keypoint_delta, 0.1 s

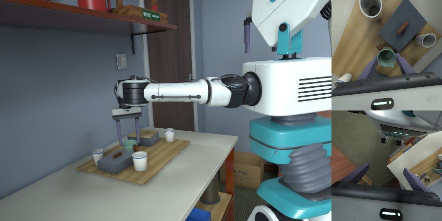R 431 -9 1072, 0 100 0, -97 0 -24, 128. L -194 371 1024, 0 100 0, -96 0 -27, 69. Base. Camera 1246, -1 22 98, 100 7 0

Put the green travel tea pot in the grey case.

L500492501509500502494500497 B500500500
